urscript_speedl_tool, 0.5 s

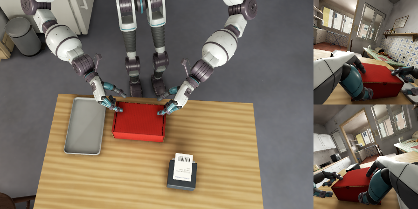R -160 1199 557, 82 52 -23, -12 -23 -97, 40, tips 22 18 154, 21 102 154, 9 54 92. L 25 1197 538, -80 59 -13, 1 23 97, 39, tips 21 -17 153, 21 -98 155, 9 -54 93. Camera 1295, 1 91 41, 100 -1 0

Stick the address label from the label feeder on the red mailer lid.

speedl(in_tool([0.033, 0.028, -0.021, 0.03, -0.01, 0.03]), a=5) # right
rq_move(200) # right
set_thumb([-0.001, 0.021, -0.001]) # right
set_index([0.003, -0.020, 0.002]) # right
set_middle([0.000, 0.000, 0.000]) # right
speedl(in_tool([0.044, -0.030, -0.052, 0.07, -0.04, 0.03]), a=5) # left
rq_move(200) # left
set_thumb([0.001, -0.022, 0.000]) # left
set_index([0.002, 0.021, 0.000]) # left
set_middle([0.000, 0.000, 0.000]) # left
